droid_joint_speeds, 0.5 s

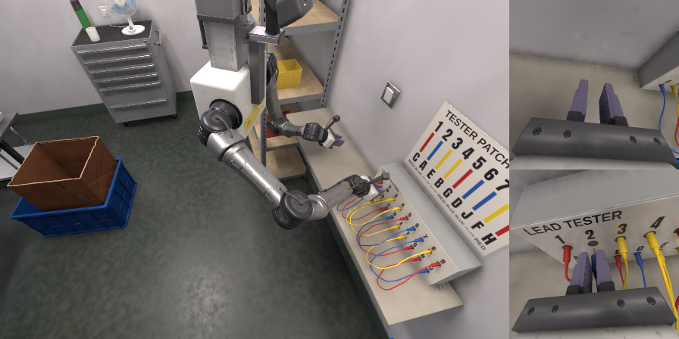R joints 69 25 -97 82 10 -26 -107, 669 -27 142, 73 50 -47, 57 -82 0, 11. L joints 7 11 -34 126 -43 -94 -127, 457 182 173, 75 47 -47, 53 -85 0, 21. Torso joints 453. Base. Camera 421 -760 1004, -26 58 -77, 92 38 -3

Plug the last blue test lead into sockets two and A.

[0.03, -0.10, -0.02, -0.16, 0.06, 0.07, 0.00, 1.00, 0.00, 0.00, 0.00, 0.00, 0.00, 0.00, 0.00, 0.78, 0.000, 0.000, 0.000, 0.000]
